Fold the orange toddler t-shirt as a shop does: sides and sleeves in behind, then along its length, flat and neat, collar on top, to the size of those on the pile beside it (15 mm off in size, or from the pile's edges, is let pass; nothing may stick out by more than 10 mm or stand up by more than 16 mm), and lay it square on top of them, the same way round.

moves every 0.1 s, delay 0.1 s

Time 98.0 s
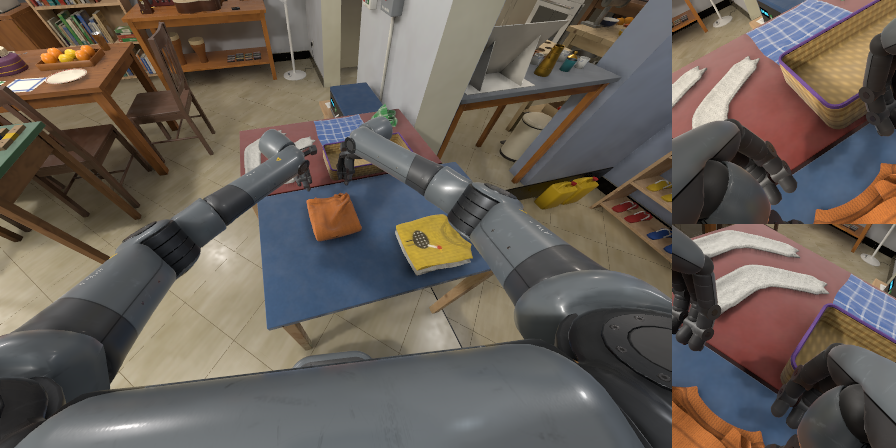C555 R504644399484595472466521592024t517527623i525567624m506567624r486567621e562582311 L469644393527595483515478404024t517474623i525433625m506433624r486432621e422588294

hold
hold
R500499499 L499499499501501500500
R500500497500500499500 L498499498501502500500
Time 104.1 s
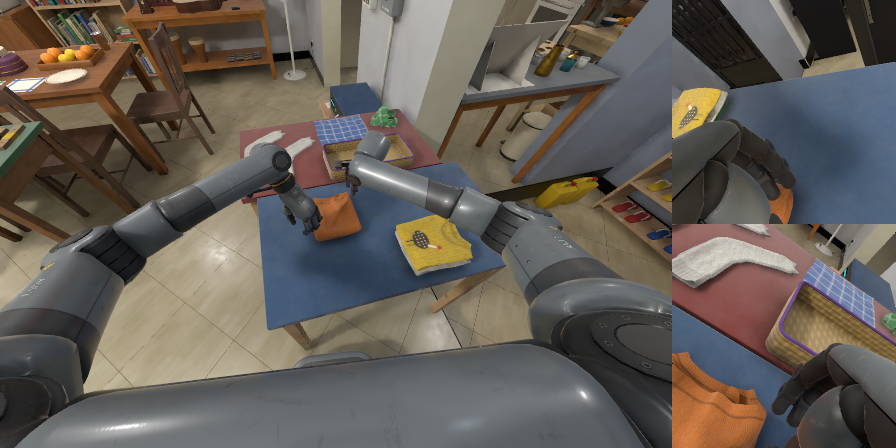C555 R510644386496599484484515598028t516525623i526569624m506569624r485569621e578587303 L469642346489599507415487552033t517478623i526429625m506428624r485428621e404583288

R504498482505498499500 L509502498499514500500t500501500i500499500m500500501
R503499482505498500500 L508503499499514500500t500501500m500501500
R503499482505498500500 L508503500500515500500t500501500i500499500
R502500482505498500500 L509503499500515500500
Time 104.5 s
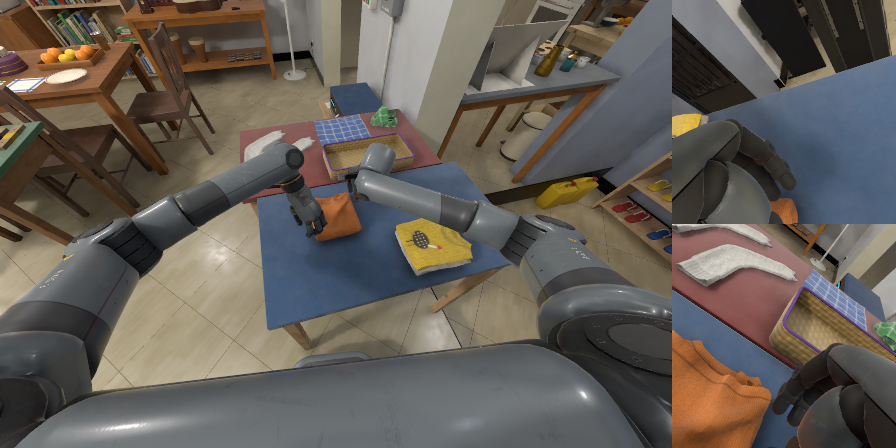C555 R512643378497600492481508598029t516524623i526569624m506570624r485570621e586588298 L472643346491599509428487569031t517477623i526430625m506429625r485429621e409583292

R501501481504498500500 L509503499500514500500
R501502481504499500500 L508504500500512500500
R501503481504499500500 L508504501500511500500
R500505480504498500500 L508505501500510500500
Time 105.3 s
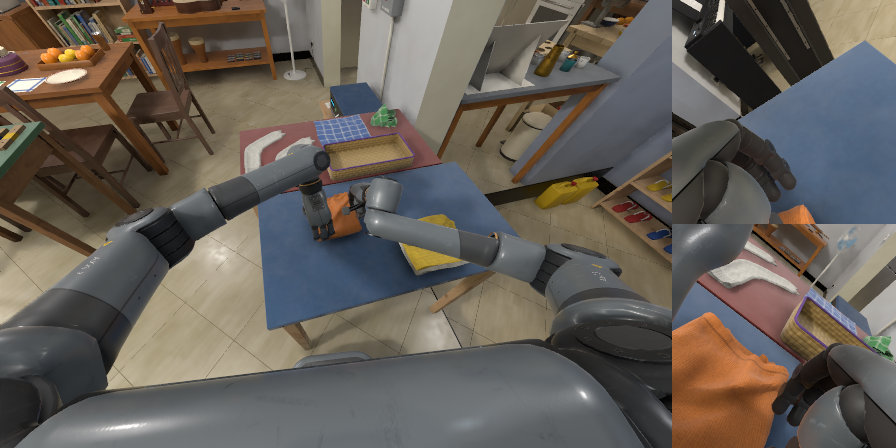C555 R513646362497600505477494597029t516524623i526569624m506570624r485570621e595592286 L480647346495599511457488590031t517477623i526430625m506430625r485429621e422583297

R499509488503498500500 L507508501501509500500
R500509490502499500500 L506507500501507500500
R499509493502500500500 L505506500500506500500
R499508495 L504505501500505500500
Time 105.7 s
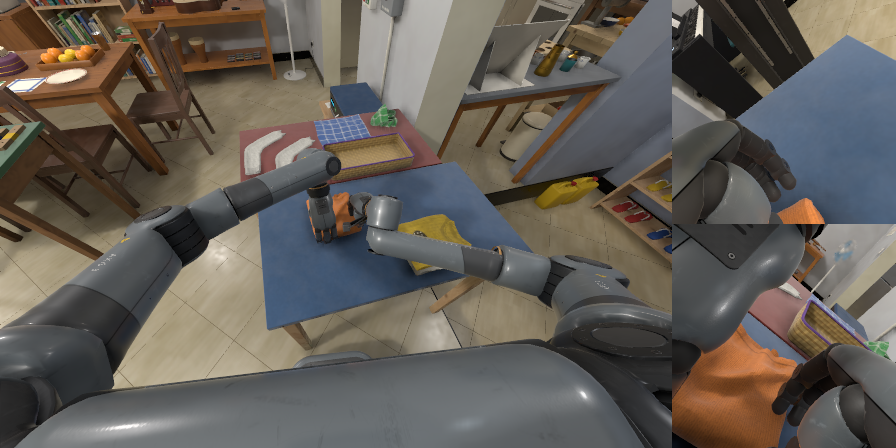C555 R512649357497599510475490596029t516524623i526569624m506570624r485570621e597595282 L483651346496599512469487594031t517477623i526430625m506430625r485429621e427583299

R500507497 L503504500500504500500
R500505498 L502503500
R500503498 L502502500500501500500
L501501500500501500500
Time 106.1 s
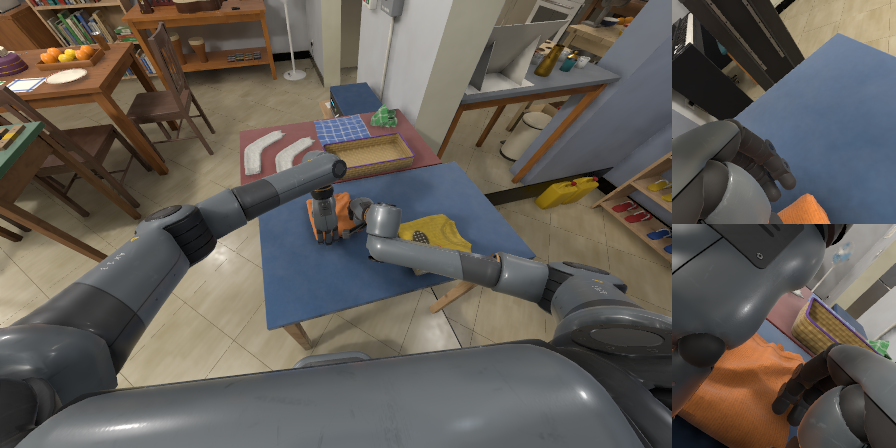C555 R512652355497599511475489596029t516524623i526569624m506570624r485570621e597596280 L484653347497599512475488596031t517477623i526430625m506430625r485429621e431583299

R500501500
hold
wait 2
R500501499 L500501499
R500503499
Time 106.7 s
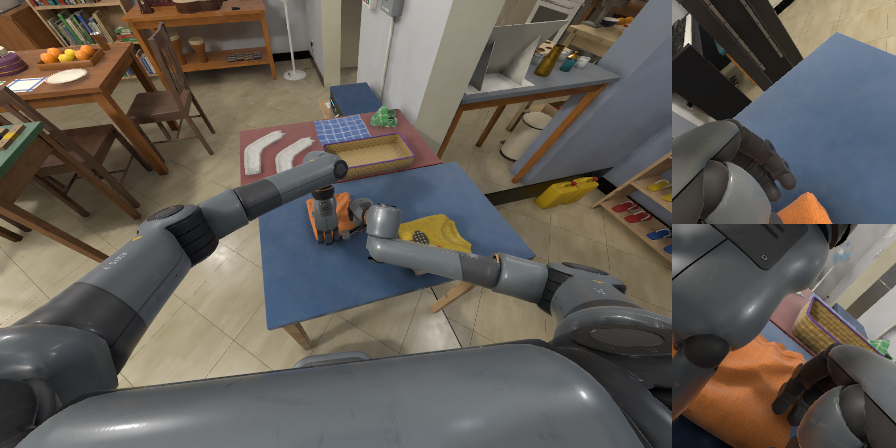C555 R512653355497599511475489596029t516524623i526569624m506570624r485570621e597597280 L485653347497599512476488596031t517477623i526430625m506430625r485429621e431583299

R500504499 L500502499
R500503500 L500502499
R500503500 L500502498
R500503499 L500502498
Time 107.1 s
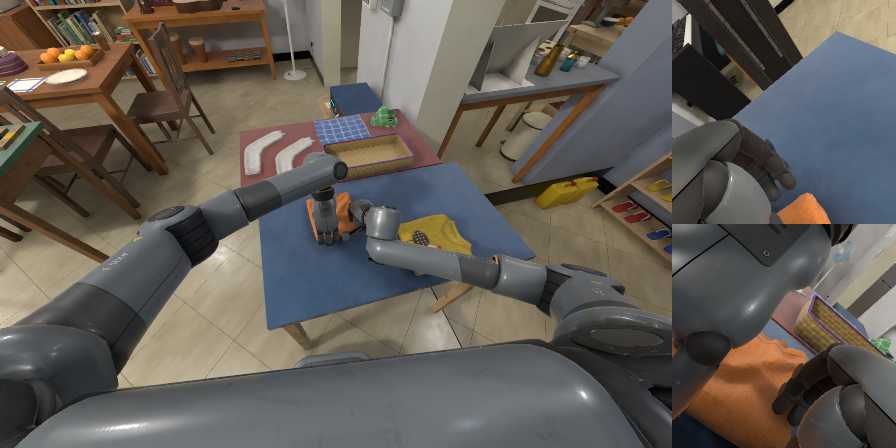C555 R512654355497599511475489596029t516524623i526569624m506570624r485570621e597597280 L484654346497599512475488596031t517477623i526430625m506430625r485429621e431584299

R499503499 L500502499
R499503500 L500502500
R500503501 L500503501
R501503501 L500503501
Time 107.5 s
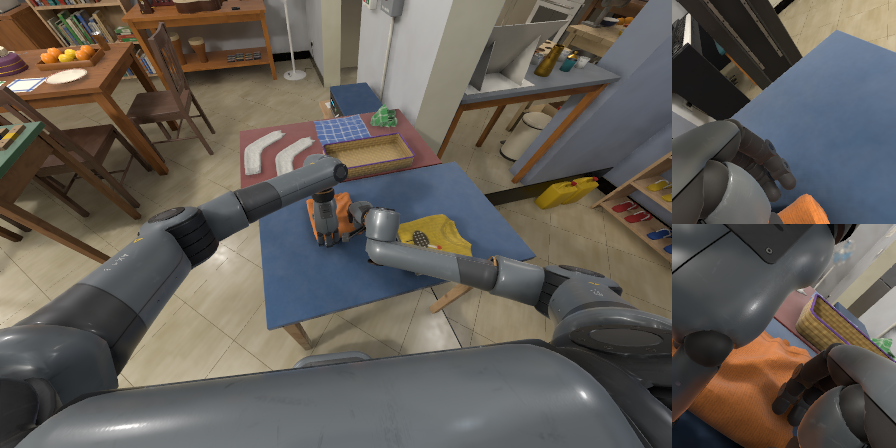C555 R512656355497599511475489596029t516524623i526569624m506570624r485570621e596598279 L485655346497599512475488596031t517477623i526430625m506430625r485429621e431584299

R500503500 L500502500
R500504500 L500502500
R500504500 L500502500
R500503500 L500502500
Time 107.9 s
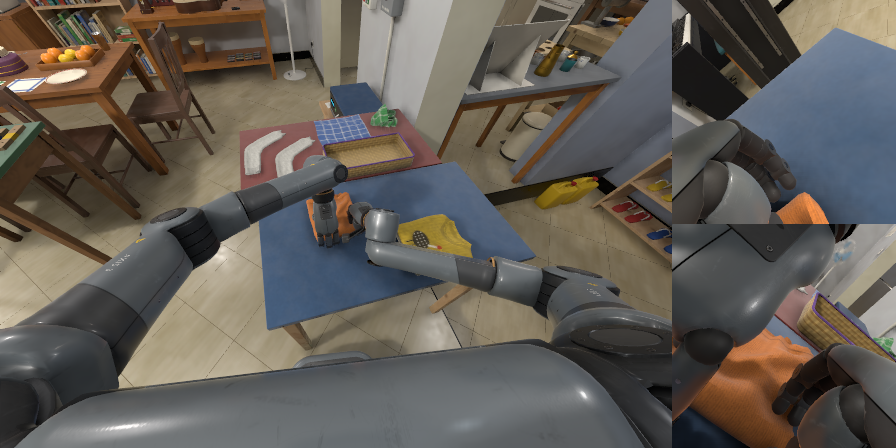C555 R512657355497599511475489596029t516524623i526569624m506570624r485570621e596598279 L484656346497599512475488596031t517477623i526430625m506430625r485429621e432584299

R500503500
R500503500 L500501500
R499503500 L500502500
R499503500 L500502500
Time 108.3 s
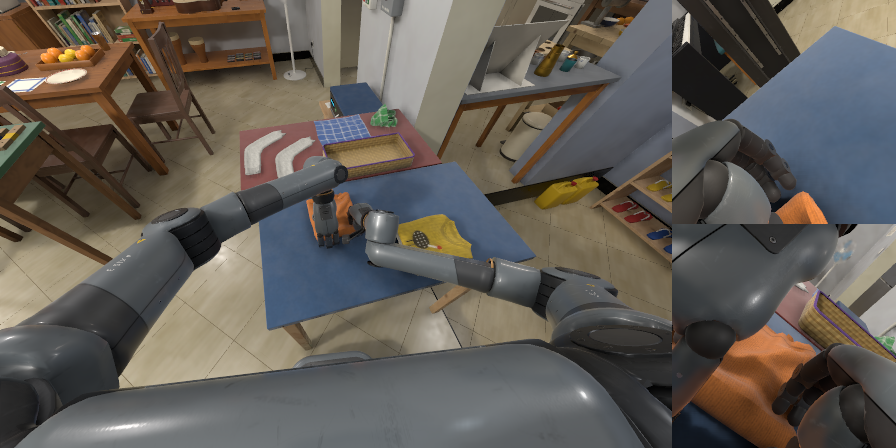C555 R512658355497599511475489596029t516524623i526569624m506570624r485570621e595599279 L484657346497599512475488596031t517477623i526430625m506430625r485429621e432584299

R500504501 L500502500
R500504501i500501500 L500503501
R500503500m500501500 L500503501
Ri500501501 L500502500
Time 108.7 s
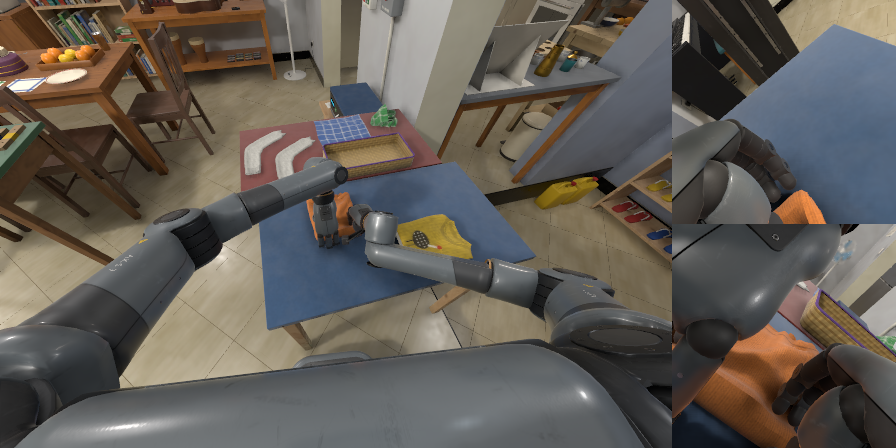C555 R512660355497599511475489596029t516524623i526569624m506569624r485570621e595599279 L485658346497599512476488596031t517477623i526430625m506430625r485429621e433585299

R500502500i500501501 L500502500
R500503500500500500500m500501501
hold
L499502501
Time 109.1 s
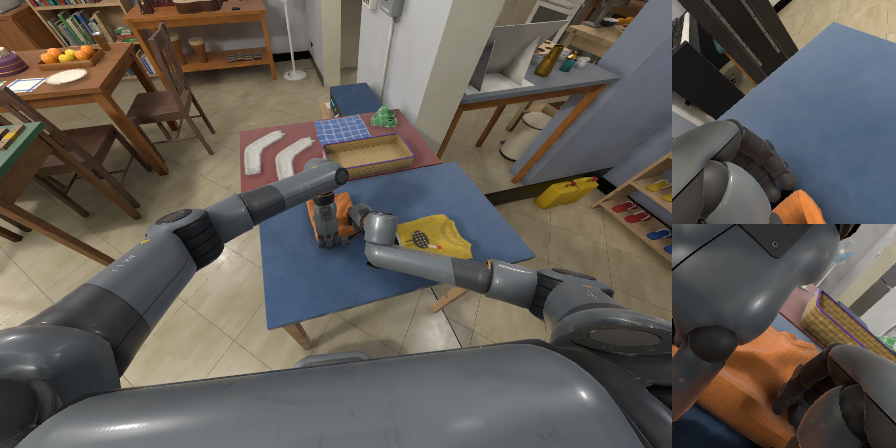C555 R512660355497599512475488596029t516524623i526569625m506570624r485570621e595600279 L485658347497599512475488596031t517477623i526430625m506430625r485429621e433585299

R500503501i500502500
Rt500501500i500499500m500499500r500499500 Lt500498500i500502500m500502500r500502500
R500503501t501506499i500496499m500498499r501494500 L500501501t500496500i500503500m500501500r501507500
Rt501513498i499492499m500496499 L500502502t500499500i500502500m500502500r500502500
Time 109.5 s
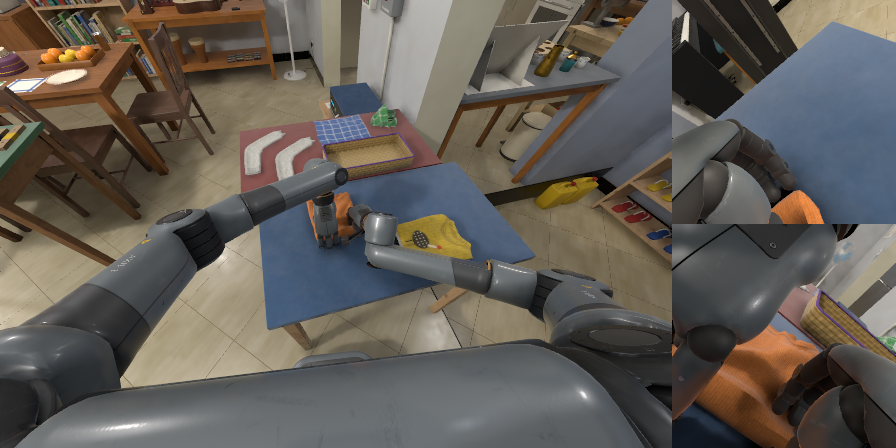C555 R512660356497599512475488596029t516524623i526569625m506570625r485570621e595600279 L484659347497599512475488596030t517477623i526430625m506430625r485429621e433585299

R500503502t502518495i499489497m500495498r500495500 Lt500498500i500502500r500504500
Rm500495499r500497500 L499501502t501493499i500505499m500503500r500504500
R500503501t501510497i499492498m500495499r500497500 L499500502t500497500i500502500m500503500r500501500
R500503501 L500500502t500495499i500503499r500504500
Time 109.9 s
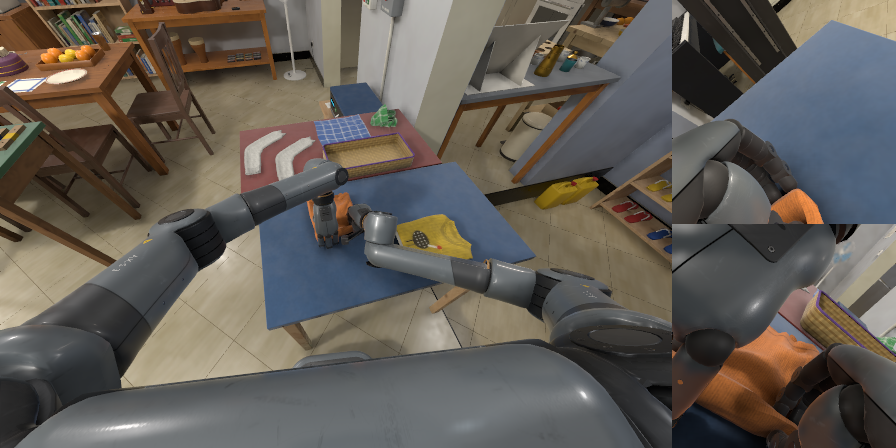C555 R512660356497599512475488596008t518539620i525562623m506565623r486563621e594600279 L484659347497599512475488596024t517473623i525434625m506433625r486435621e434585299

R501504501i499493499r500498500 L500501502t501488497i499507498m500504499r500504500
R501504501t501507498i499493498m500496499r500497500 L499502503t502482495i499511497m500505498
R500503501t501508498i499492498 L499502503m500505498
R500504502m500496500r500498500 L499501503t502488497i499507499m500504499r500502500
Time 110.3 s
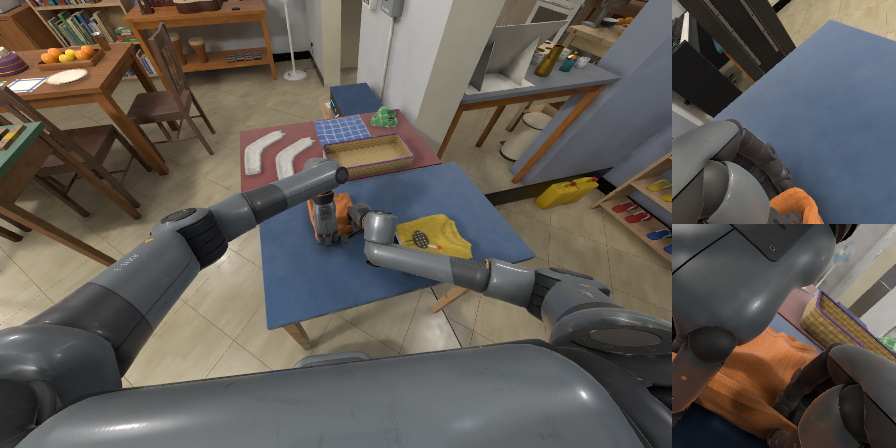C555 R512660357497599512475488596006t518539620i525560623m506563623r486560621e594600279 L484659348497599512476488596009t517464621i525440623m506437624r486439621e435585299

Rr500498500 L499501503m500504499r500502500
R500503502t501510497i499492498m500495499 L499502503t501489496i499508498m500504499r500503500
Rr500498500 L499503503t501488496i499509497m500505499r500503500
R500504502i499491497 L499502503r500503500
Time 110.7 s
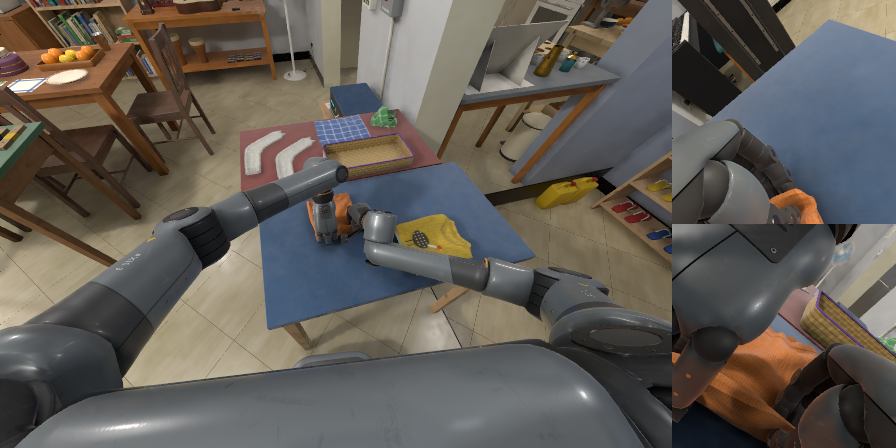C555 R511660357497599512475488596005t518539621i525560624m506561624r486558621e594600280 L484659349497599512476488596005t517462621i525441624m506439623r486441621e436584300

R500504503t501511496m500495499r500498500 L499502503m500505499
Ri499491497 L499503503i499509497r500502500
R500503503 L499503503t502487495
Rt501512496m500495498 L499502503i499510497m500505498
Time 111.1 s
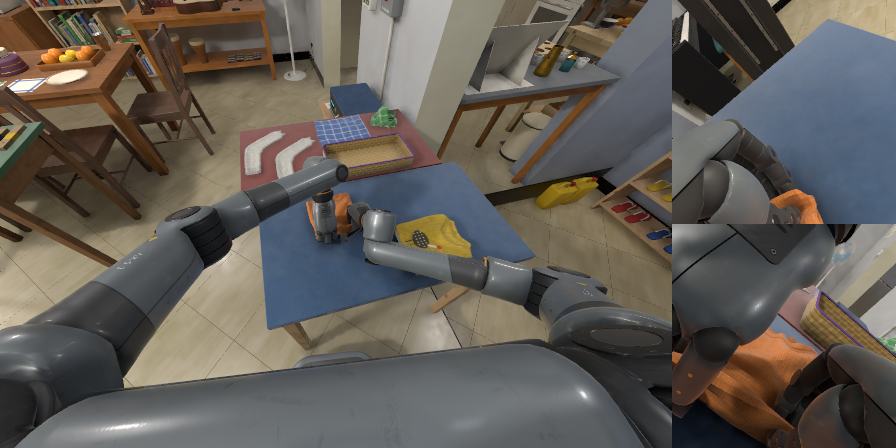C555 R511660358497599512475488596005t517539621i525559624m506560624r487556621e593600280 L484659350497599512476488596005t517462622i525441624m506440624r487444621e437584300

Ri499490497 L499502503
Rr500499500 L499503502
Rm500495498 Lr500501499
Rt501513495
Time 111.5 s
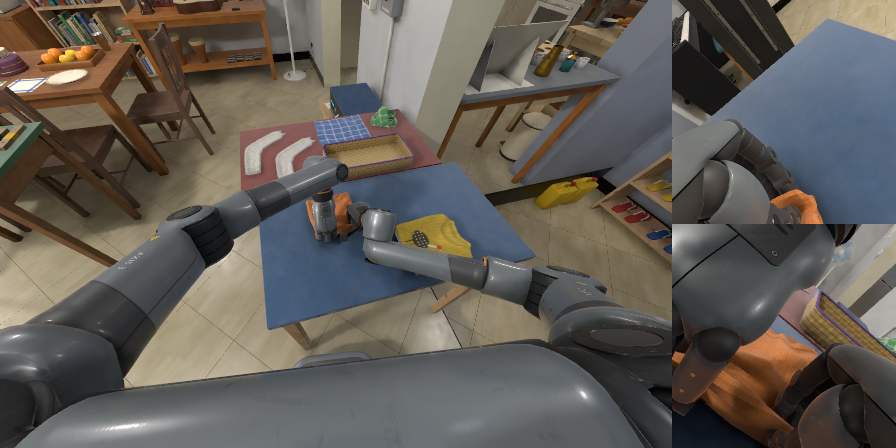C555 R511660358497599512475488596004t517539621i525558624m506560624r487555621e593600281 L484659351497599512476488596004t517462622i525442624m506440624r487445621e438584300

R501504502
L499503502r500501500
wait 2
R501503501
R501502502 L499502502
R501500502 L499500502
R500498502 L499497502
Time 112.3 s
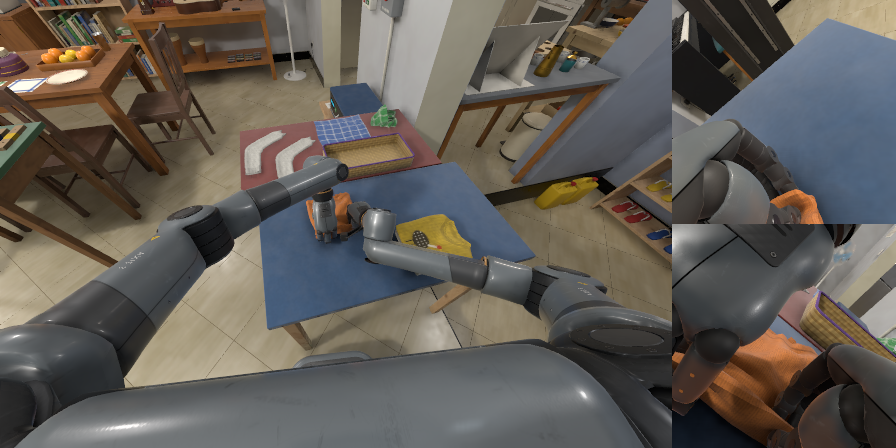C555 R511660358497599512475488596004t517539621i525559624m506560624r487555621e593600281 L484659351497599512476488596004t517462622i525442624m506440624r487445621e438584300

R500495502 L499495502m500505498
R500492502 L499493502
R500490502 L499490502
R500488501 L499488502t502486495
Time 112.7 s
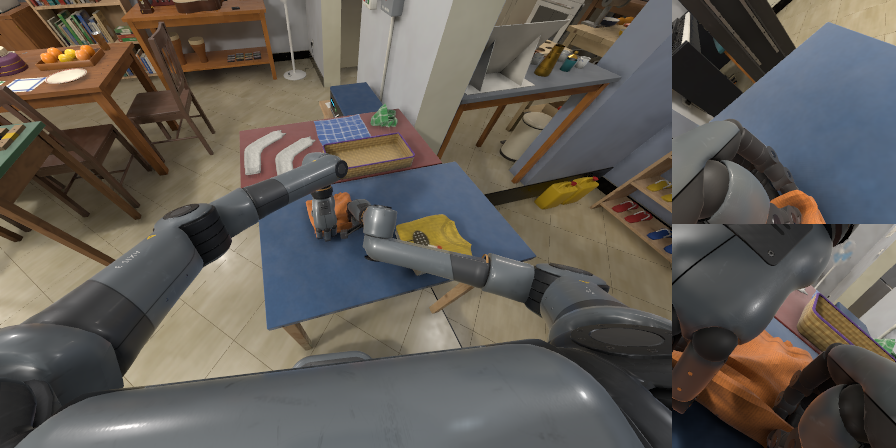C555 R511657358497599511475488596004t517539621i525559624m506560624r487555621e594599281 L483657351497599512476488596004t517462622i525442624m506441624r487445621e437583300

R500486502 L499487502
R500484502 L499486502
R500483503500501500500 L499484503i499510497r500501500
R499482503 L499483503
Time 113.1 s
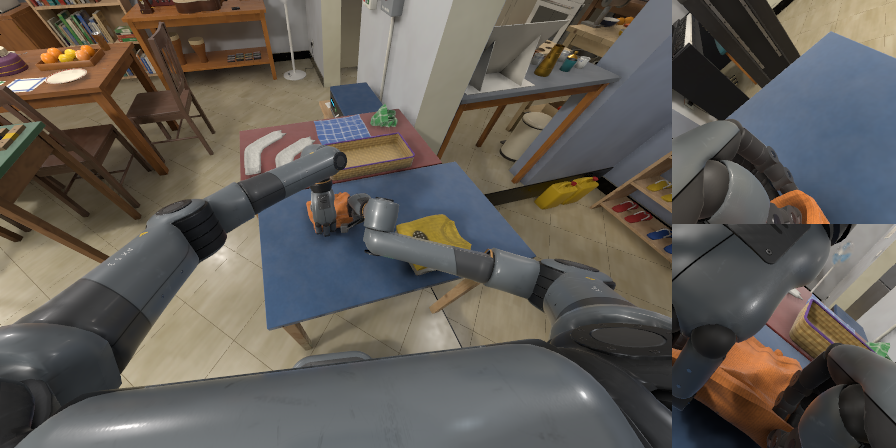C555 R511651359497599511475488596004t517539621i525559624m506560624r487555621e595597282 L483651352497599512475488596004t517462622i525442624m506441624r487446621e435581301

R499483503501500500500 L499483503m500505499
R499483503 L499483503i499511496
R500483504e503492507 L499483504501500501500t502485495m500506498r500501500
R499483504501500500500e502492507 L499483504
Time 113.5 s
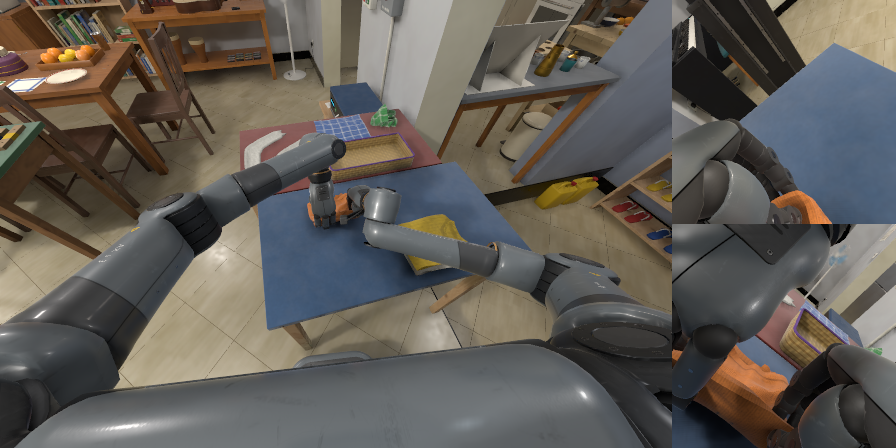C555 R511643361497599512475487596004t517539621i525559624m506560624r487555621e595595284 L483643354497599512476487596004t517462622i524442625m506441624r487446621e433579302

R499483504 L499483504
R499482504 L499483504501500500500t502484494i499511496r500501500
R499483503501500500500 L499484503m500506498
R499483503 L499483503501500500500
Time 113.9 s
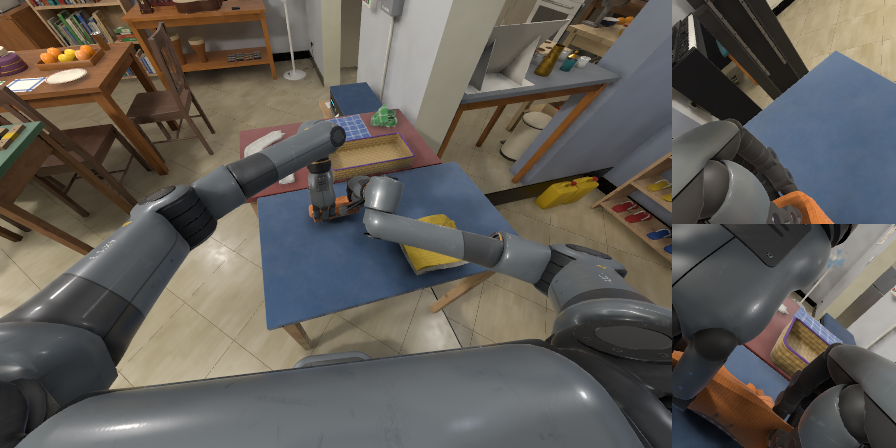C555 R510636363497599513475486596004t517539621i525559624m506560624r487555621e596592286 L482636355496599514476486596004t517462622i524442625m506442624r487447621e432576303

R499483503 L499483503
R499482502501500501500 L499483502r500501499e497490503
R500483501 L500483501501500501500i499512496e494485503
R500483500 L500483500e493483503
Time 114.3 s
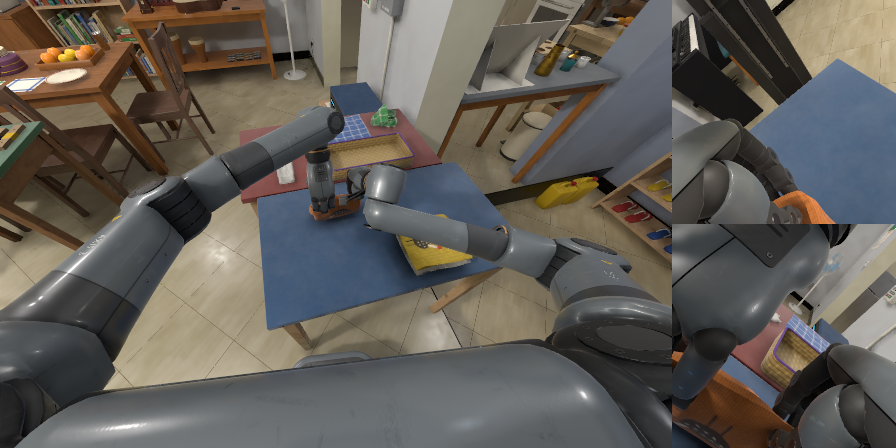C555 R510628364496599515476485596004t517539621i525559624m506560624r487555621e596590288 L482628357496599515476485596004t517462622i524442625m506442625r487447621e431572304

R500482499 L500482499r500501500e495487503
R500482500 L499483500t502483494e496490501
R500482500501500500500 L500483500e497487502
R500483500 L500482500m500506498e496484502
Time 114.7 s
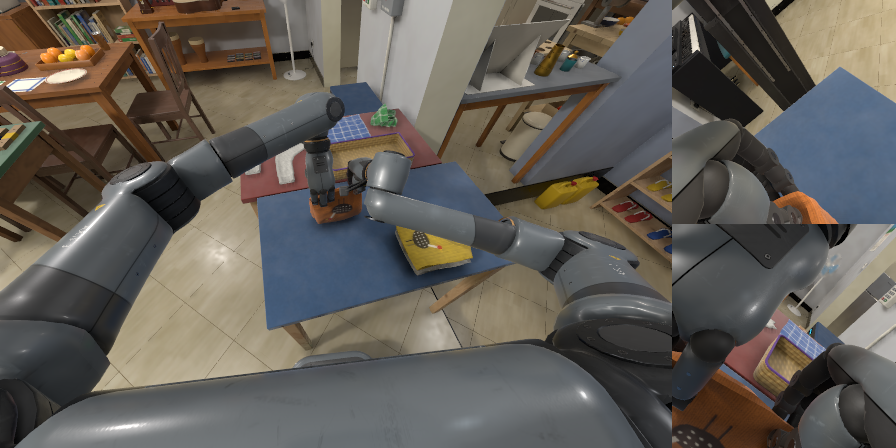C555 R510621364496599515475484596004t517539621i525559624m506560624r487555621e597587289 L482621357495599515476484596004t517462623i524443625m506442625r487448621e429566305

R500483500 L500483500r500501500e496486501
R500482500m500494498 L500483500501500500500i499512495m500507497
R500483500 L500483500t502482493
R500484500 L499484500r500501500e497487501
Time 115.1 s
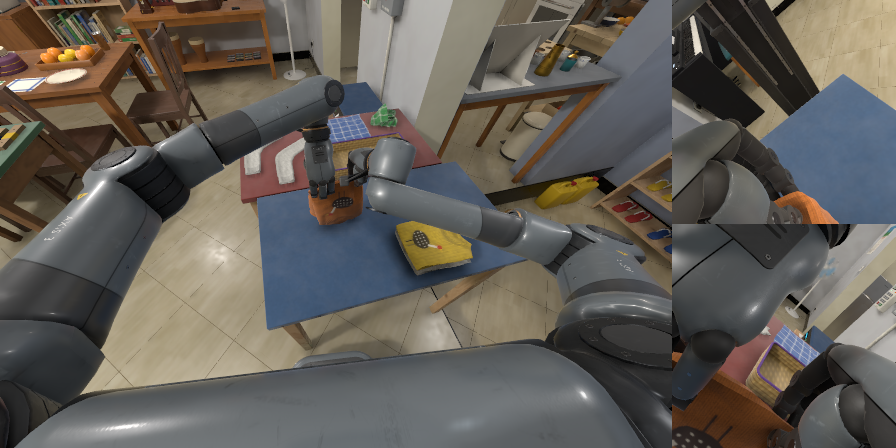C555 R510613364496599516476484596004t517539621i525559624m506560624r487555621e597584291 L482613357495599516476483596003t517462623i524443625m506442625r487448621e427560306

R500485499e502491504 L499486500e498486501
R500487499 L500487500e498488500
R500489500501500500500i499489496 L500489500e499492500
R500491500 L500491500e498494499
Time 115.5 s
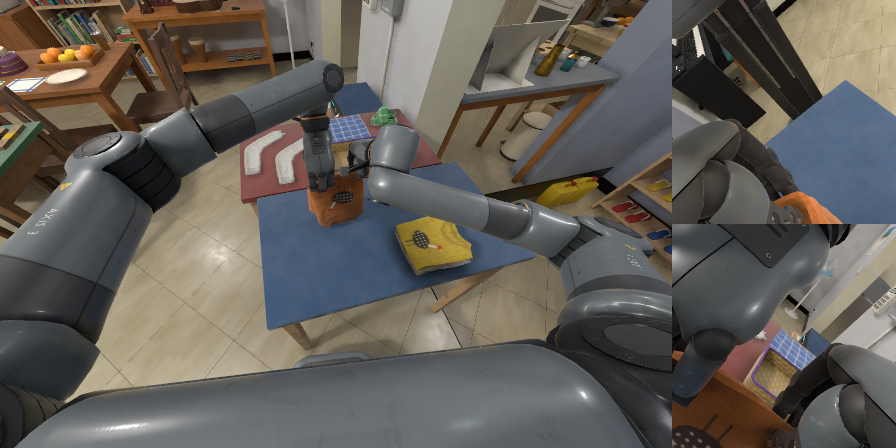C555 R510607364496599516476484596004t517539621i525559624m506560624r487555621e598581293 L482607357496599516476483595003t517462623i524443625m506442625r487448621e426555306

R500493500 L500493500
R500494500 L500494500
R500496500 L500496500
R500497500 L500498499
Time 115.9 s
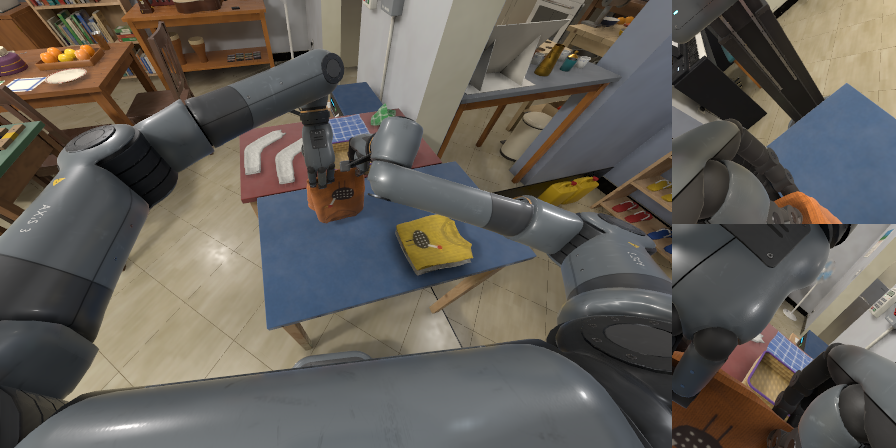C555 R510604364496599517476483595004t517539621i525559624m506560624r487555621e598580293 L482604357496599516476483596003t517462623i524443625m506442625r487448621e426553307

hold
hold
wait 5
R501500500 L500499500501499500500
R502499500500499500500 L501499499
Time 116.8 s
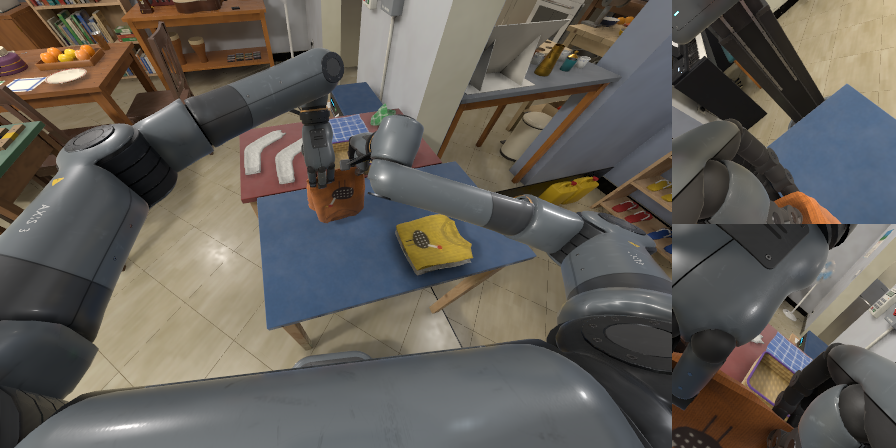C555 R510604364496599517476483595004t517539621i525559624m506560624r487555621e598580293 L482603357495598517475483595003t517462623i524443625m506442625r487448621e426553306

R503498500500498500500 L503498498500498500500
R504497500499498500500 L504497498499497500500
R506497500499497500500 L506495498499496499500
R507496500499496500500 L507495497499494499500
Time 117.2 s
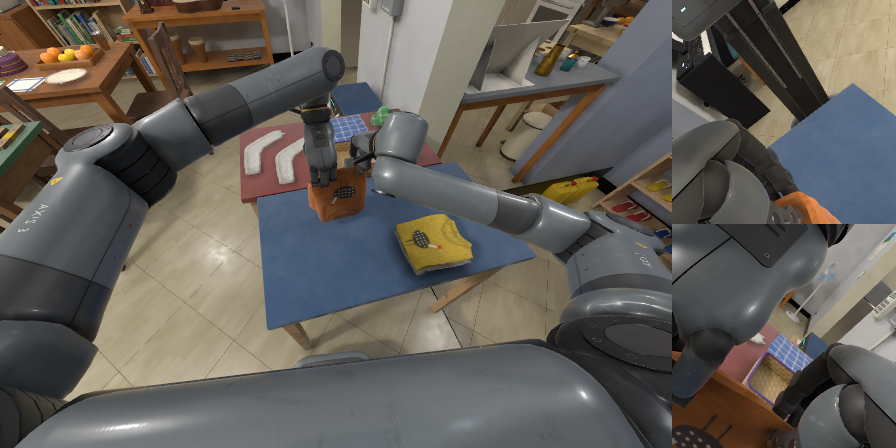C555 R511603364496599516473484595004t517539621i525559624m506560624r487555621e599579293 L483602356495599516472483595003t517462623i524443625m506442625r487448621e426553307

R508495500499496500500 L509494496499493499500
R509495501499495499500 L510494495499493499500
R511495501498494499500r500499500 L512493495499492499500
R513494501498493500500 L514493495499490499500
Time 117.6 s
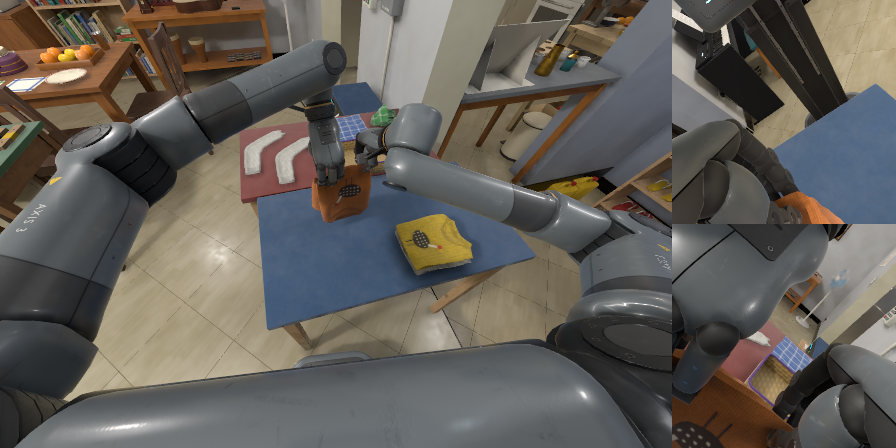C555 R515601364495599514466485593004t517539621i525559624m506560624r487555621e602576291 L488600354495599514462485591003t517462623i524443625m506442625r487448622e426552307

R514495501498492500500 L516494494499489499500
R515496502498491499500 L518496493499488499500
R516498502498491498500 L520497494498487498500
R517499502497490498500 L521498494497487497500
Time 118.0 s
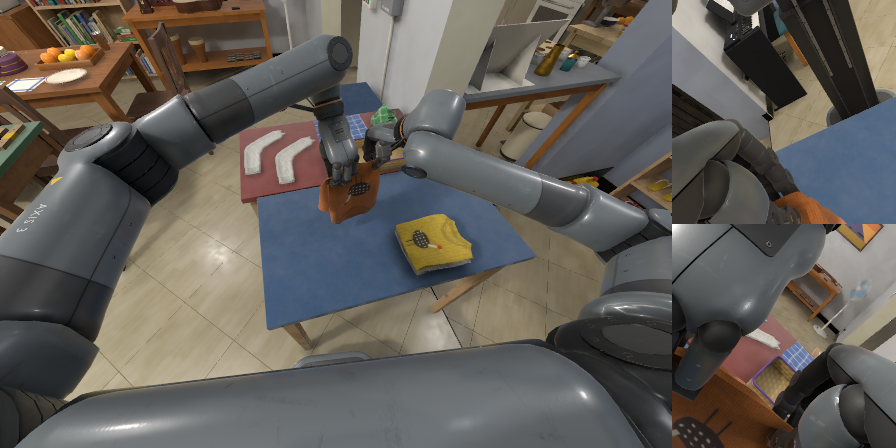C555 R521599365495599510454489588004t518539621i525559624m506560624r487554621e607571287 L495598352494599511447487584003t516462623i524443625m506442625r487448622e427552307

R519499503496489497500 L523499494497487497500e503502500
R520499504496489497500 L525499493497486497500e502500500
R520499504497489497500 L526499493497485496500
R519499502497489497500 L526499494497485496500
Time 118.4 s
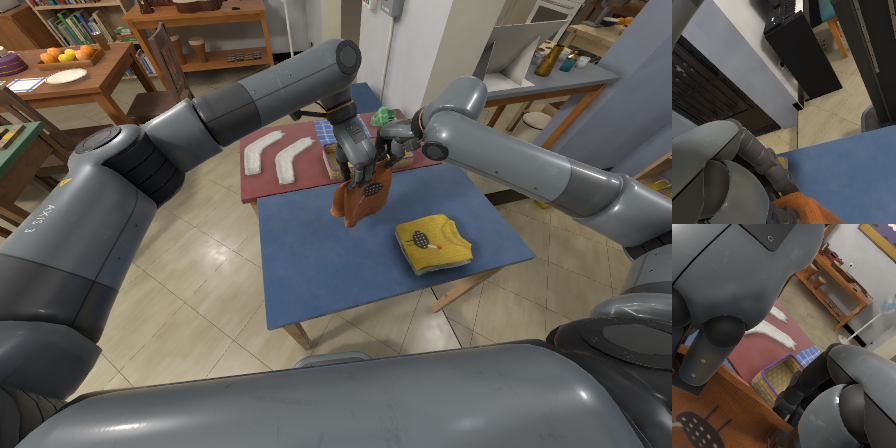C555 R529599366498600505441495580004t518539621i525559624m506559624r487554621e610566285 L506597349497600506430494571003t516462623i524443625m506442625r487448622e429553307

R519498503496489497500 L526499494496486497500
R519499503496488497500 L526499494497486497500
R519500503496488497500 L527500494497486497500
R518500503497489498500 L526500494497486496500e502502500
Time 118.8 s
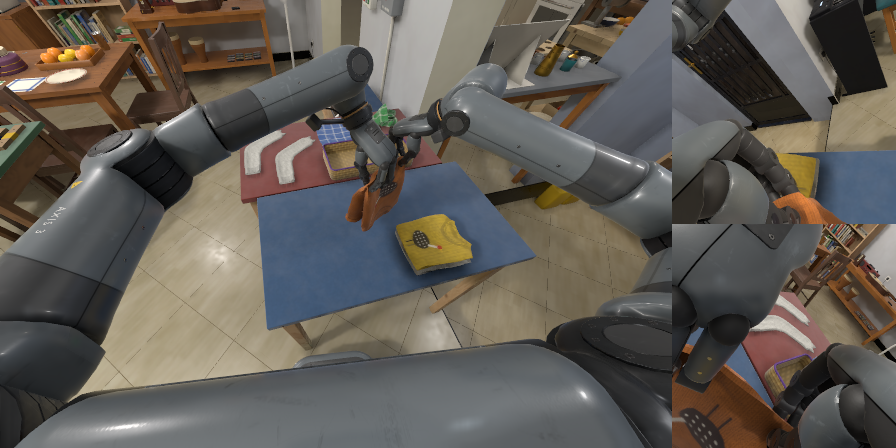C555 R538599367502600500427502569004t518539621i525559624m506559624r487554621e612562284 L517597346500600500416500555003t515462623i524443625m506442625r487447622e431555307

R518499502497489497500 L526500494497486496500e502502500
R518500501497489496500t501513496 L526500493498487496500e502502500
R517500501498489496500 L526501492498488496500e502501500
R517499500499490497500 L527500493499488496500e503502500
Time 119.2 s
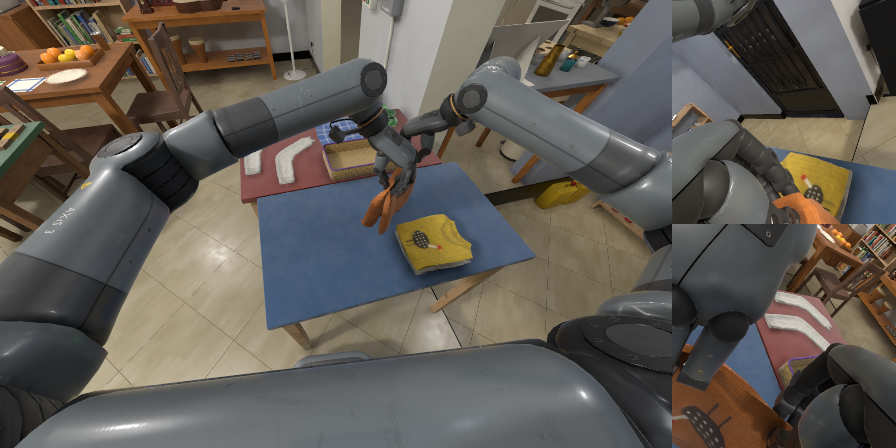C555 R546599368506600496417508556003t518539622i525559624m506559624r487554621e612560284 L529597344506600497407507537003t515462623i524443625m506442625r487447622e432556307

R517500499498490496500t501513495m500494498 L527500493499488496500e506503501
R518500498498489496500t500514495i499488496r500499500 L527500492499488496500e504502500
R517500498498489496500 L527500492499488496500e507500501
R517500498499490496500t500514495 L527500492499489496500e508499501
